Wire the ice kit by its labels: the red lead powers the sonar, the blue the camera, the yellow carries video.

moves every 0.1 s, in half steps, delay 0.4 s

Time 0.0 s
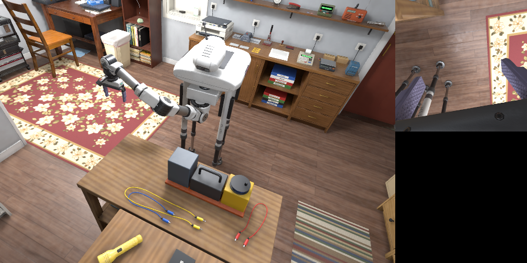C543 R396700526499600500406499535110e469684493

hold
B501502500
B502507500
B504515500
B506523500
B508530500
B509535500
B510538500
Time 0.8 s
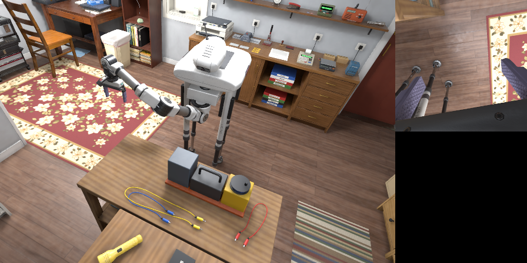C543 R397700525499600500406499535110e470684492

B510540500
B511541500
B511540500
B510537500
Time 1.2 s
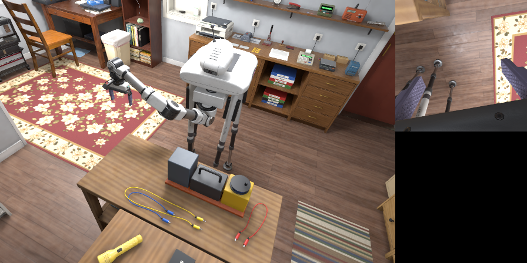C543 R408700517499600500406499535110e480684485

B508533500
B507528500
B506521500
B504513500
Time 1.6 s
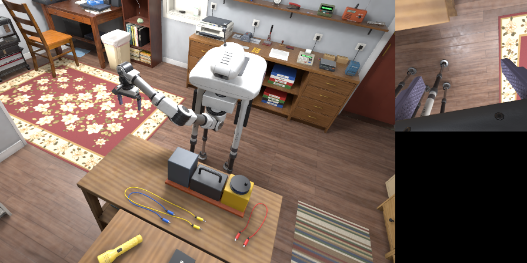C543 R423700507499600501406499535110e494684475

B501506500
hold
hold
hold
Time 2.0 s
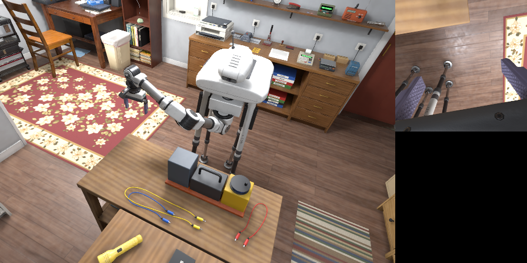C543 R432700500499600501406499535110e504684468

hold
hold
R500498500
R500490500e500490500
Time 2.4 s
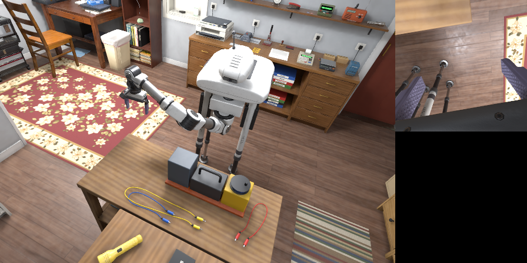C543 R432700500499600500406499535110e506684467

R500476500e500476500
R500462500e500462500
R500452500e499456503
R500446500e498452505
R500452500e499454503
R500458500e500456500
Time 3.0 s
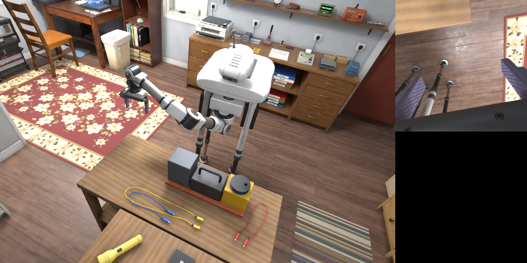C543 R433697500499600500406499535110e506682467

R500460500e500458500
R500458500e500458500
R500456500e500458500
R500456500e500458500
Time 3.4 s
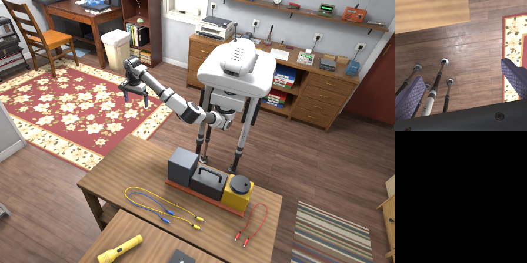C543 R433687500499600500406499535110e506672468

R500458500e500458500
R500460500e499458498
R500458500e500456500
R500460500e500458500
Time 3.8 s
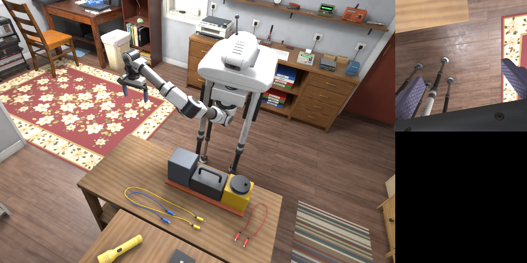C543 R433678500499600500406499535110e506663468

R500460500e500460500
R500464500e501462497
R500472500e501464493
R500484500e501478493
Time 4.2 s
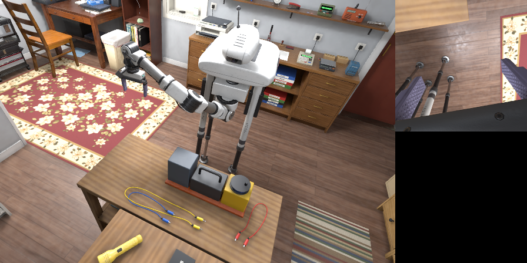C543 R433669500499600500406499535110e506654468

hold
hold
hold
R500498500
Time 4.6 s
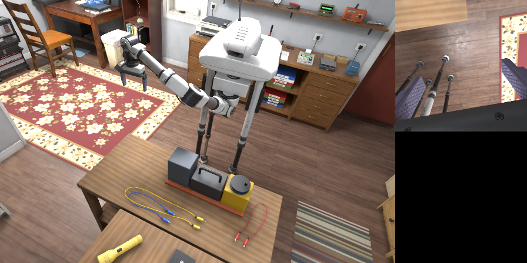C543 R433662500499600500406499535110e506646467

hold
R503512496
R507528492499500498493
R530536480497496499500
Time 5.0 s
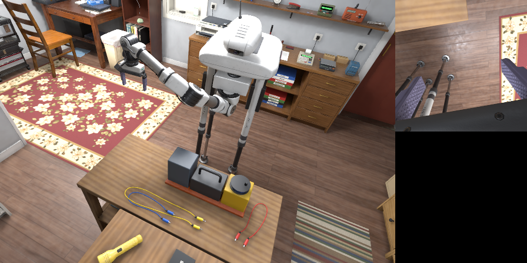C543 R433661500499600500406499535110e506645467

R559534465492492502488
R587522450488488504500
R602512445486486503495
R606506445486484503500
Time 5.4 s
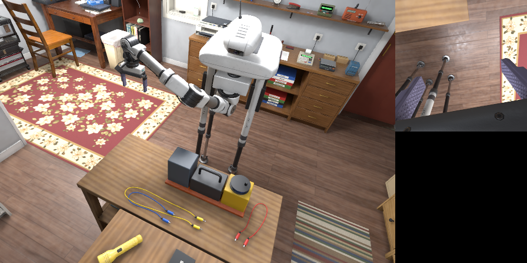C543 R433664500500600500406500535110e506646465

R608504444486482503495
R610504443486482503500
R612504442485482501495
R610504443484484499500
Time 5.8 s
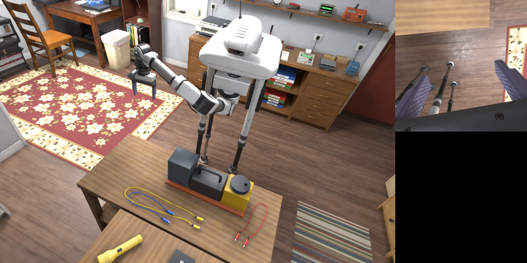C543 R449669490498600492404500528093e522647453

R609502441484484499495
R611502440482482500500e616504494
R612502442484482499495e626498509
R612504442484482499500e630498520
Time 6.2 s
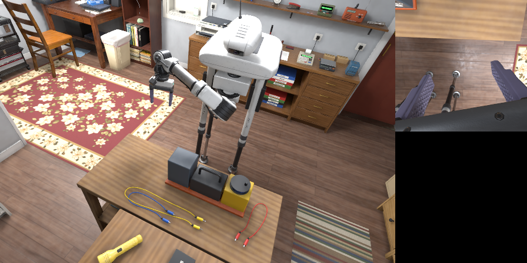C543 R469670480496598483401499517083e545646445

R610504443484484499497e628502530
R606506445486484498500e621508534
R602510449487486498500e613518536
R584514458492492497500e596518538
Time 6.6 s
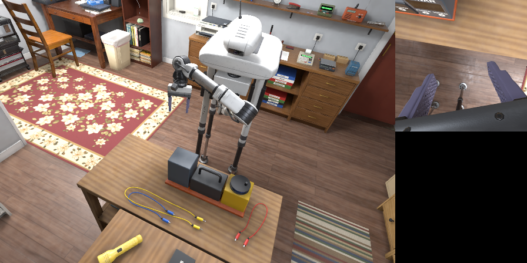C543 R491671468498595470400499505073e569647443

R559518471e577510539
R533514485e547500530
R513506495
hold
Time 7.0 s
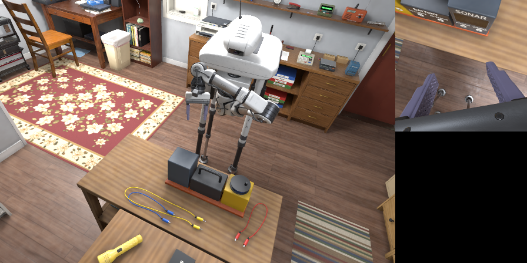C543 R516673455503591459400499492070e595650449

hold
hold
R499500498500498500497
R501504484500494500497
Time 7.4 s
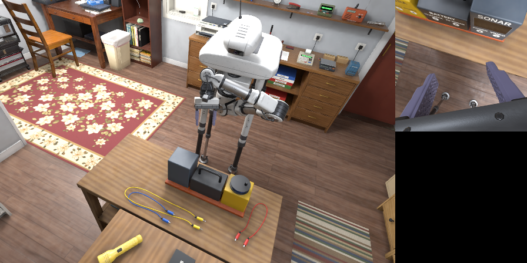C543 R525675451504591458400500491070e606651455

R500510466500490500500
R500518439500484500500
R501524419500478500500
R501530402500472500491
R499532394498468501485
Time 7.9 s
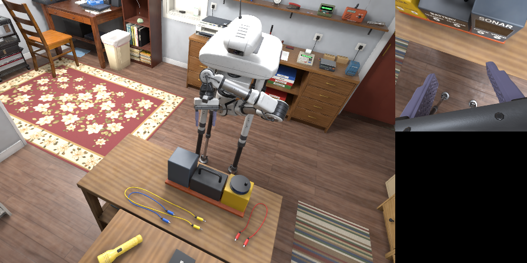C543 R525676450505591458401500489070e606651455

R499532390497468499500
R501532389497468499495
R501532389498468501500
R499532390498468501495
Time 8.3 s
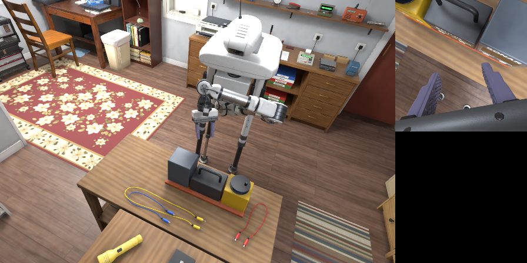C543 R525681431512591460404500471053e605652453

R497536391497468499500
R496540392497468499496
R495546395498468501500
R492552398498468501497
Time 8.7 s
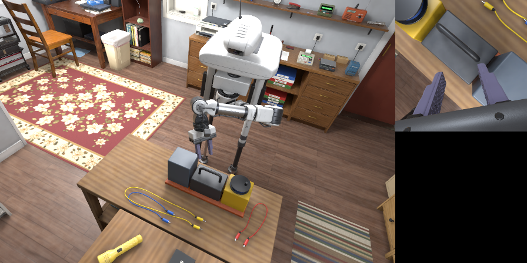C543 R525688408521591464413500450042e600654449

R490560404497468499500
R486566408497468499500
R484572413498468501500
R484574416498468501496
